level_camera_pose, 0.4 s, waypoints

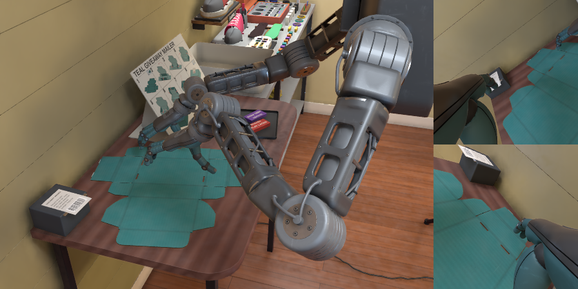R -184 843 1315, -3 100 -1, -97 -3 -23, 96, tips 15 -36 107, 21 130 107, 4 130 108, -13 131 105. L -99 681 961, -1 100 1, 94 2 -34, 96, tips 15 36 106, 21 -130 107, 4 -130 108, -13 -130 105. Base. Camera 1741, -1 54 84, 100 2 0
R454711579497600499403497477096t500500500i500500500m500500500r500500500 L475670490499600501594502466096t500500500i500500500m500500500r500500500 B500500500

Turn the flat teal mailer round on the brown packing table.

R454714579 L476686509498600501594503465096i500501500r500501500
